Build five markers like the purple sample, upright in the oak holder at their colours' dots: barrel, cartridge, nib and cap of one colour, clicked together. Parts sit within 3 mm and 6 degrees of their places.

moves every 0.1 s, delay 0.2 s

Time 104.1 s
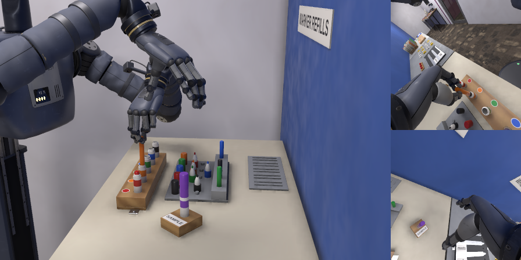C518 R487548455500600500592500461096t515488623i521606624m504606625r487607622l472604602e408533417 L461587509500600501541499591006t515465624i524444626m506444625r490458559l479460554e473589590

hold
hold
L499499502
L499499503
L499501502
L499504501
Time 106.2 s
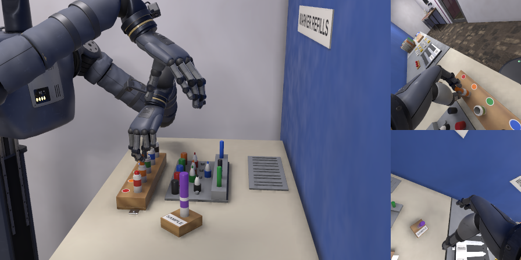C518 R487548455500600500592500461096t515488623i521606624m504606625r487607622l472604602e408533417 L461603510501600500541500591006t515464624i524444626m507443625r490458559l479460554e467597598

Lt500503500i500496500m500496500
Lt500504500i500495500m500495500
Lt500504500i500493500m500494500r500501503l500500502
Lr500502503l500502503
Lr500502503
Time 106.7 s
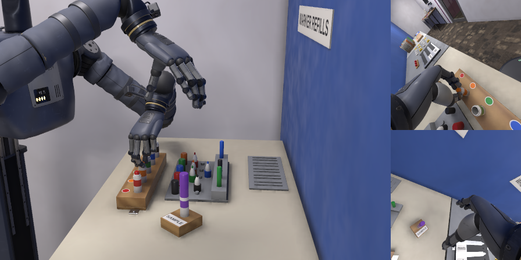C518 R487548455500600500592500461096t515488623i521606624m504606625r487607622l472604602e408533417 L461605510501600500541500591015t515469625i524439626m507438625r490458559l479460554e466597598

L500499500r500501503l501501503
L500494500
L500489500i500501500r500500502
L505487500r500500502l500500501
L513486499
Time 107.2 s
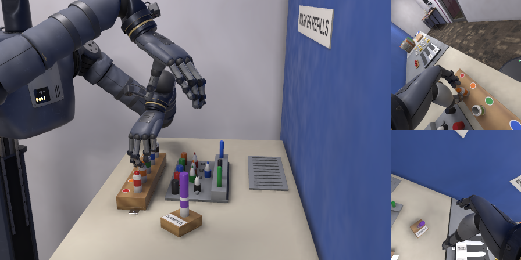C518 R487548455500600500592500461096t515488623i521606624m504606625r487607622l472604602e408533417 L461603510501600500541500591021t515471625i524435626m507435625r491460564l479461558e467596597

L526488496
L539490494
L548493493
L553496493500500501500
L554499493
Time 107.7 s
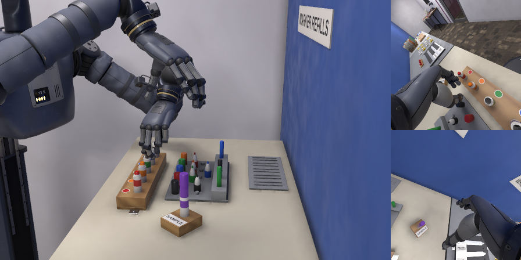C518 R486548455500600500592500461096t515488623i521606624m504606625r487607622l472604602e408533417 L474597508501600500541500591020t515471625i524436626m507435625r491460566l479462559e473590593

L553500493
L549502493
L544504494
L536506495
L527507496
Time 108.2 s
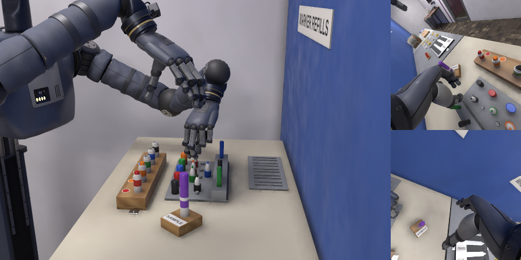C518 R487548455500600500592500461096t515488623i521606624m504606625r487607622l472604602e408533417 L502597504499600500541500591020t515471625i524436626m507435625r491460566l479462559e478581584

L517508498
L508506499
L503504500
hold
L499500500
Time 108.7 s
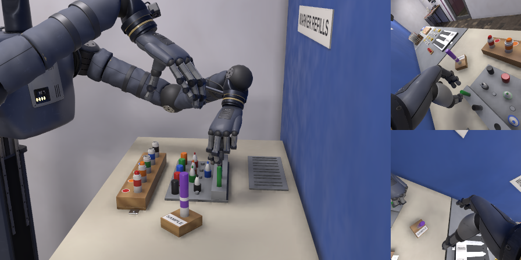C518 R487548455500600500592500461096t515488623i521606624m504606625r487607622l472604602e408533417 L513600503500600500541500591020t515471625i524436626m507435625r491460566l479462559e479578581

hold
L500500500
L500504500
L500507500
L499511500
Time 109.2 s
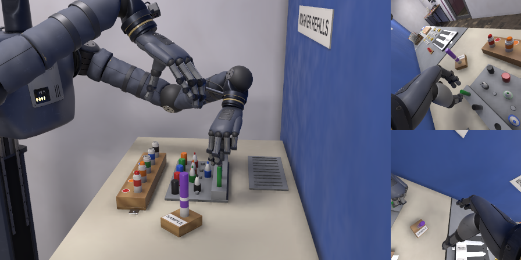C518 R487548455500600500592500461096t515488623i521606624m504606625r487607622l472604602e408533417 L513601503500600500541500591020t515471625i524436626m507435625r491460566l479462559e479578581

L499513500t500495500i500505500m500504500
L500511500t500494500i500506500m500505500
L500507500t500494500i499506500m500505500
Lt500495500i499506500m500505500
Lt500495500i500506500m500505500
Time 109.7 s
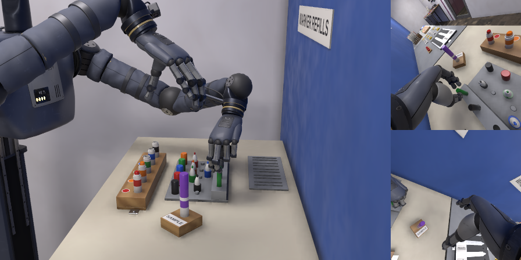C518 R487548455500600500592500461096t515488623i521606624m504606625r487607622l472604602e408533417 L513606503500600500541500591011t515466625i524440626m507439625r491460566l479462559e478581581

Lt500500499i500504500m500506500
Lt501495498i499503499m499502499l500499500
Lt501491497i499502498m499502498r500499498l500499498
Lt501492498m500500498r500500497
L500499500m500501499l500500497
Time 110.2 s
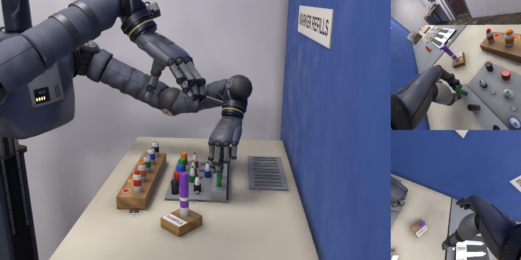C518 R487548455500600500592500461096t515488623i521606624m504606625r487607622l472604602e408533417 L513607503500600500541500591006t515465625i524445626m506443626r491460566l479461559e478581581

L500494500t500495499r499500497l500499498
L500488500
L499482500
L498478501m500503499r500499499l500500499
L491478504
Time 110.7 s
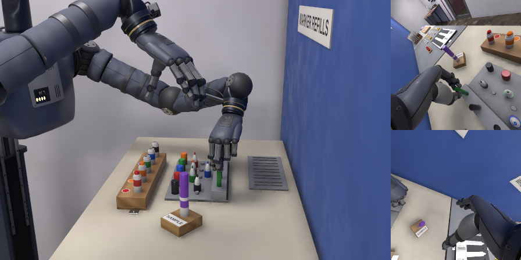C518 R487548455500600500592500461096t515488623i521606624m504606625r487607622l472604602e408533417 L513603503500600500541500591006t515464625i524444625m506442625r490460561l478460555e479579581

L481481509r500499499
L468483514501500500500
L459482518t501494498
L454483521i499503499r500499499l501500499
L452484522
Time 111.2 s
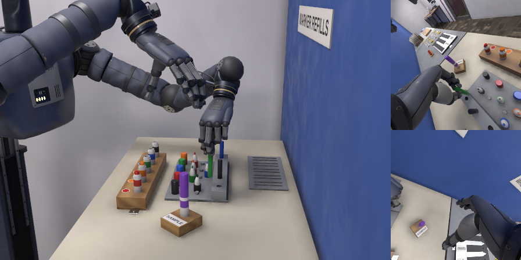C518 R487548455500600500592500461096t515488623i521606624m504606625r487607622l472604602e408533417 L502593507501600500541499591006t515464625i524444625m506442625r490459560l478460555e478581588

L451487522
L451489521r500500499
L454491520
L458494518
L466497515
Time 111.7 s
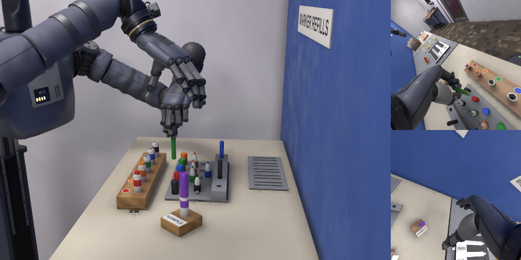C518 R487548455500600500592500461096t515488623i521606624m504606625r487607622l472604602e408533417 L477585519501600500541499591005t515463624i523444625m506442625r490458559l479460554e474585600

L474500511
L484503507
L491505504
hold
hold
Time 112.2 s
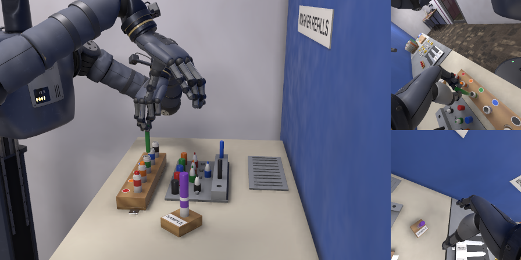C518 R486548455500600500592500461096t515488623i521606624m504606625r487607622l472604602e408533417 L462585525501600500541499591005t515463624i523444625m506442625r490458559l479460554e472588605

hold
L501502499
L501504499
L500505499
L500506500e497505499
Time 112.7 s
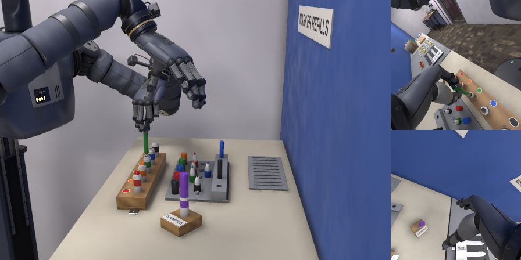C518 R487548455500600500592500461096t515488623i521606624m504606625r487607622l472604602e408533417 L462586525500600501541499591005t515463624i523444625m506442625r490458559l479460554e471588606

L500506500
L500505500
L500503500
hold
Lt500494498m500504498
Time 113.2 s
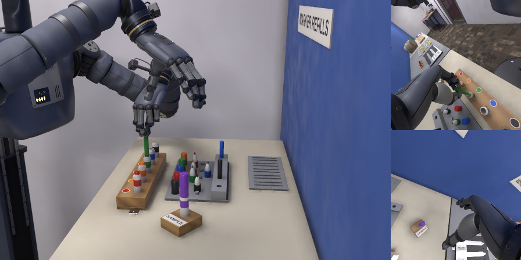C518 R487548455500600500592500461096t515488623i521606624m504606625r487607622l472604602e408533417 L462589525500600501541499591005t515463624i523444625m506442625r490458559l479460554e470590606

hold
L500500500
L500505501
L500511501499500500500
L500520502498500500500
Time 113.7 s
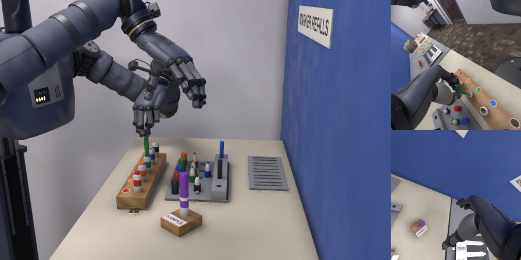C518 R487548455500600500592500461096t515488623i521606624m504606625r487607622l472604602e408533417 L462589525500600501541499591005t515464624i523444625m506442625r490458559l479460554e470591607

L499527503497500500500
L499527503497500500500t500495499i500502500m500503499
L500523502497500500500t500497499m500502499
L500515501t500499500i500501500m500501500
L500509501t500501500i500499500m500499500
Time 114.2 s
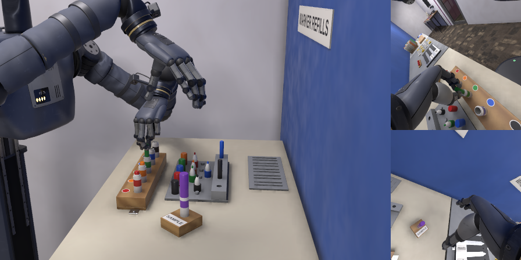C518 R487548455500600500592500461096t515488623i521606624m504606625r487607622l472604602e408533417 L462601526500600496541503591006t515464624i524444626m507442625r490458559l479460554e462597614

L500504500499500499500t500502500i500497500m500498500
Lt500503499i500496499m500496500
L500502500500500500500t500504500i500495500m500495501
Lt500505500i500494500m500493501r500500502l500500502
L500500500i500495500m500496500l500501504
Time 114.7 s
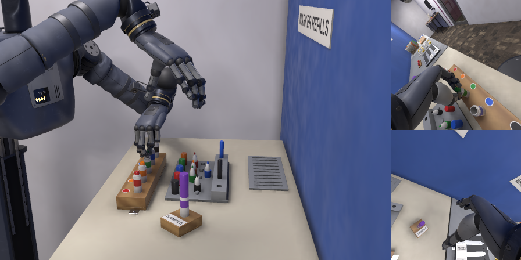C518 R486548455500600500592500461096t515488623i521606624m504606625r487607622l472604602e408533417 L462605526501600494541505591011t514467624i524441625m506440625r490458559l479460554e460598616

hold
Lt501501500r500500502l501501503
Ll500500502
Lr500500502l500500502
L500497500r500500502
L500492500r500500502
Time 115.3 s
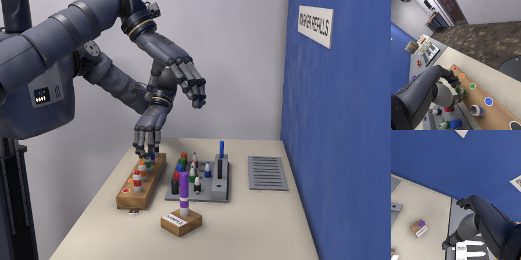C518 R487548455500600500592500461096t515488623i521606624m504606625r487607622l472604602e408533417 L462605526501600495541505591021t515471624i524435625m507435625r490459563l479461559e460598616

L502487501
L507486504r500501501
L516487509501500500500r500501501
L528490514
L538492519501500501500
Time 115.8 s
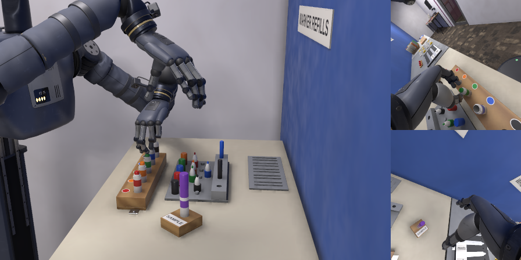C518 R486548455500600500592500461096t515488623i521606624m504606625r487607622l472604602e408533417 L464600527501600495541505591021t515471624i524435625m507435625r490459565l478461560e463594615

L544494523
L547496524502500500500e505489506
L547498525
L547499524502500500500
L547501524
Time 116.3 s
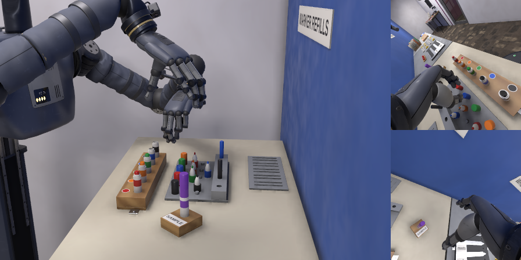C518 R487548455500600500592500461096t515488623i521606624m504606625r487607622l472604602e408533417 L487596539500600497541503591021t515471624i524435625m507435625r490460566l478461560e466588619

L545502523501500499500
L540504521502500499500
L534505518
L527506513
L518507509
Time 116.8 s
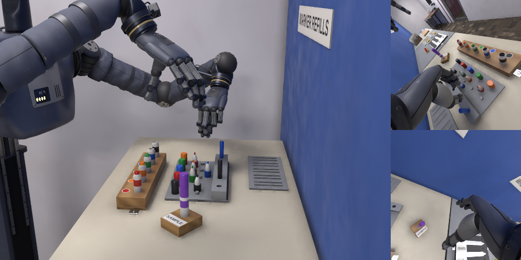C518 R487548455500600500592500461096t515488623i521606624m504606625r487607622l472604602e408533417 L510597551500600499541501591021t515471624i524435625m507435625r490460566l478461560e471582618

L510506505
L504505503
L501502501
hold
hold
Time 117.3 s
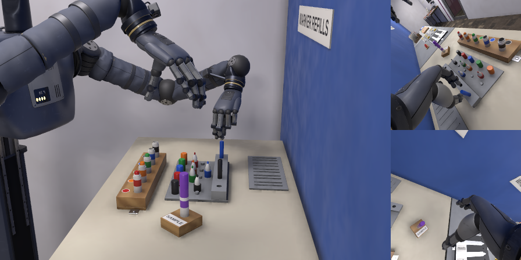C518 R487548455500600500592500461096t515488623i521606624m504606625r487607622l472604602e408533417 L518600555500600500541500591021t515471624i524435625m507435625r490460566l478461560e472581617

L500503500
L500508500
L500512500
L500513499501500500500t500496500i500504500m500504500
L500510499t500495500m500505500
L500507500i500505500m500505500
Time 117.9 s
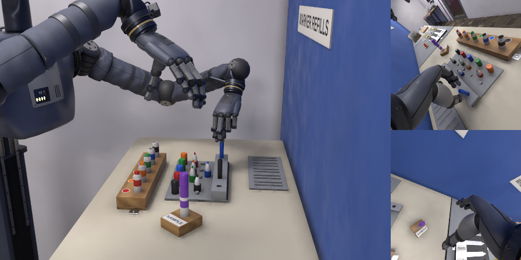C518 R487548455500600500592500461096t515488623i521606624m504606625r487607622l472604602e408533417 L518604555500600500541500591021t515471624i524435625m507435625r490460566l478461560e471582617

Lt500496500i500505500m500505500
Lt500496500i500505500m500505500
Lt500496500i500505500m500505500
Lt500501500i500501500m500505500
Lt500496498i499502499m500501499
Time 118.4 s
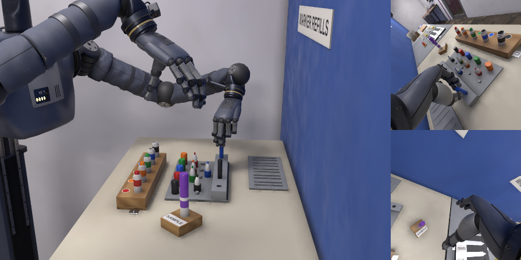C518 R487548455500600500592500461096t515488623i521606624m504606625r487607622l472604602e408533417 L518607555500600501541499591007t515465625i524443626m507443625r490460566l478461560e470583617

Lt500492498i499502499m500501499r500500498l501500498
L500499500t500493498m500500499r500500497
L499494500t500495499r500500497l501500497
L499488500m499502499r500500497
L500482500t501496499r500499498l500499498
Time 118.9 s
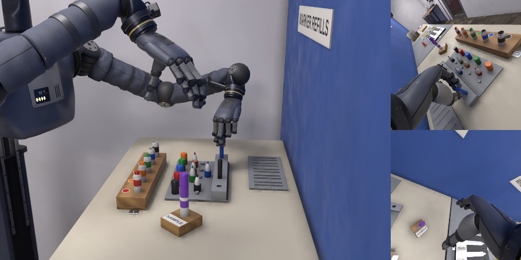C518 R487548455500600500592500461096t515488623i521606624m504606625r487607622l472604602e408533417 L518606555500600501541499591006t515464624i524443626m507443626r490460563l479461558e471583617

L498478499
L490478497e503488508
L480481495e499490514
L467482492
L457483489
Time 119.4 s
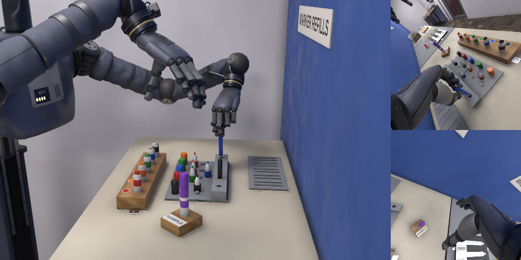C518 R487548455500600500592500461096t515488623i521606624m504606625r487607622l472604602e408533417 L515596554500600501541499591006t515465624i524443626m506443625r490459561l479460555e472578620

L451483487
L449484486r500500499l500500499
L448486486t500494499i499503499m500503499
L449489487
L452491488r499499499l500500499
